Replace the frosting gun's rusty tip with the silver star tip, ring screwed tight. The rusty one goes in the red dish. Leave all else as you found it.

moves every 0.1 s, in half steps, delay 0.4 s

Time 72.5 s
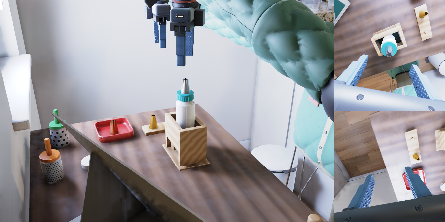C526 R495575525500600500528500404058e527560639 L513568457500600500526500597080e571545351

hold
hold
hold
hold
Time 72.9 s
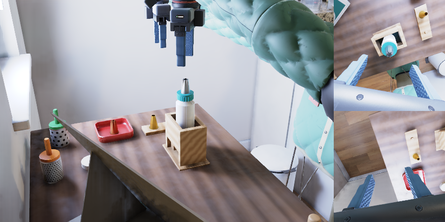C526 R495575525500600500528500404058e527560639 L513568457500600500526500597080e571545351

hold
hold
hold
hold
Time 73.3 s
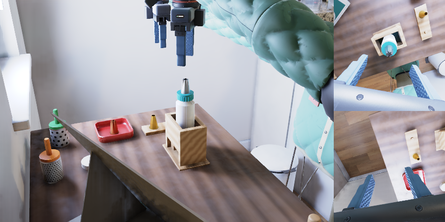C526 R495575525500600500528500404058e527560639 L513567457500600500526500597080e571545351

done
